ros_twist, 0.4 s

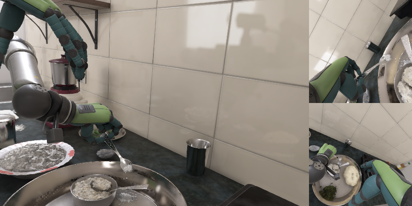R 507 -199 328, 0 0 -100, 100 0 0, 96, tips 15 -12 123, 21 106 124, 4 106 125, -13 107 122, -28 104 102. L 654 0 119, 39 38 -84, -91 0 -42, 2, tips 18 -33 107, 19 -58 108, 6 -44 68, -9 -41 61, -21 -40 55. Camera 539 -602 374, 37 90 -23, 93 -36 7

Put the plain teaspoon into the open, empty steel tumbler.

right_twist: {linear: {x: 0.000, y: 0.000, z: 0.000}, angular: {x: 0.00, y: 0.00, z: 0.00}}
right_gripper: {position: 0.096}
right_thumb: {thumb_x: 0.000, thumb_y: 0.000, thumb_z: 0.000}
right_index: {index_x: 0.000, index_y: 0.000, index_z: 0.000}
right_middle: {middle_x: 0.000, middle_y: 0.000, middle_z: 0.000}
right_ring: {ring_x: 0.000, ring_y: 0.000, ring_z: 0.000}
right_little: {little_x: 0.000, little_y: 0.000, little_z: 0.000}
left_twist: {linear: {x: 0.002, y: -0.030, z: 0.033}, angular: {x: 0.65, y: -0.27, z: -0.21}}
left_gripper: {position: 0.000}
left_thumb: {thumb_x: 0.000, thumb_y: 0.000, thumb_z: 0.000}
left_index: {index_x: 0.000, index_y: 0.000, index_z: 0.000}
left_middle: {middle_x: 0.000, middle_y: 0.000, middle_z: 0.000}
left_ring: {ring_x: 0.000, ring_y: 0.000, ring_z: 0.000}
left_little: {little_x: 0.000, little_y: 0.000, little_z: 0.000}
